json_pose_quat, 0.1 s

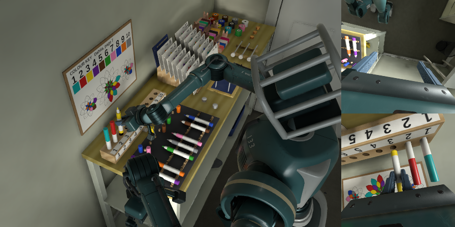R 641 -13 125, 82 0 -57, 0 100 1, 17. L 295 343 259, 0 0 -100, 0 100 0, 110. Base. Camera 61 661 1022, 33 -63 -70, -88 -47 0
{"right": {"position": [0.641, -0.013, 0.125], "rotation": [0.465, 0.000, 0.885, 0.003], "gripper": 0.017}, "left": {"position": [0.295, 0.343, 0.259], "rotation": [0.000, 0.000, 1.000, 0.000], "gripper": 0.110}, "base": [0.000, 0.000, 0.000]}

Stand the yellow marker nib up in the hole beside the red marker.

{"right": {"position": [0.642, -0.015, 0.121], "rotation": [0.465, 0.001, 0.885, 0.002], "gripper": 0.000}}
